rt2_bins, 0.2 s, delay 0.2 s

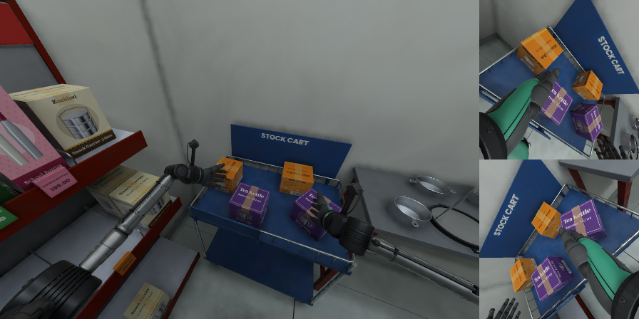R 464 -206 966, 68 67 -32, 42 -70 -58, 30, tips 55 104 74, 26 143 97, 4 153 102, -18 145 98, -40 123 85. L 563 30 974, -3 -95 -32, -79 -18 59, 30, tips 56 -104 75, 27 -144 97, 5 -153 102, -17 -145 97, -39 -121 88. Base. Head 0 36. Camera 102 -1 1427, 79 0 -61, 0 -100 0

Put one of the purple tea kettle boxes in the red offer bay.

0 135 149 121 128 128 128 175 128 128 128 128 128 128 128 128 128 128 128 128 128 128 128 118 122 112 128 128 128 175 128 128 128 128 128 128 128 128 128 128 128 128 128 128 128 128 128 128 128 128
